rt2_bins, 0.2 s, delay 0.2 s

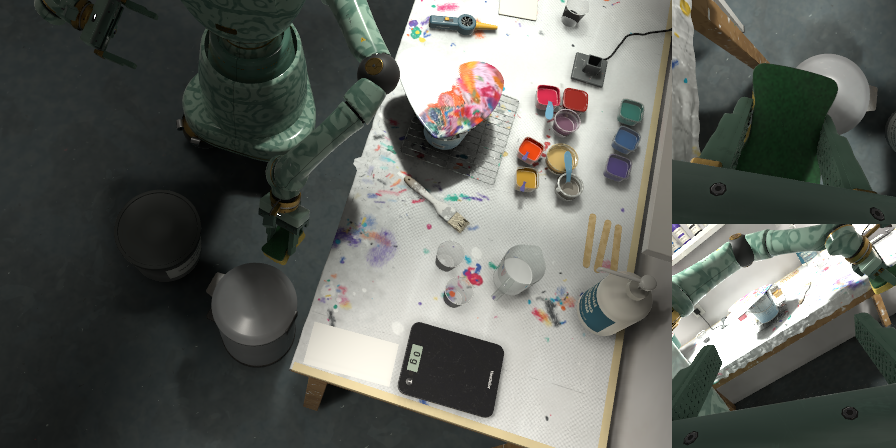R 402 -92 1029, 7 99 -7, 94 -9 -33, 110. L 682 336 802, 46 9 -88, -27 -93 -24, 50. Camera 1225 527 2380, -37 -5 -93, -30 95 7

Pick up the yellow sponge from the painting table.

0 128 128 128 128 128 128 0 134 103 101 140 127 135 143
